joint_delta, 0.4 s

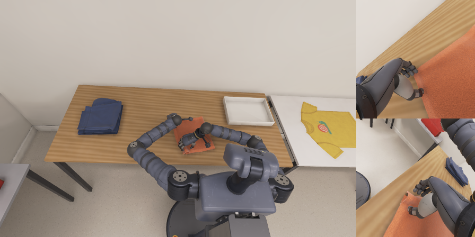R joints 66 7 -78 93 81 -65 -24, 399 153 47, 0 0 -100, -23 97 0, 44, tips 15 17 124, 21 76 126, 4 77 125, -12 77 122, -27 79 110. L joints 64 48 -73 99 39 -71 64, 611 241 27, 2 1 -100, -99 -16 -2, 48, tips 15 -15 124, 21 -78 125, 4 -79 125, -13 -79 121, -27 -80 109. Torso joints 626. Base. Camera -177 284 1152, 60 -5 -80, 1 -100 7

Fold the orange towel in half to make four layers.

R490495493489492509493501t500500500i500500500m500499500r500500500l500500500 L489498498490490514501499t500500500i500501500m500500500r500500500l500500500
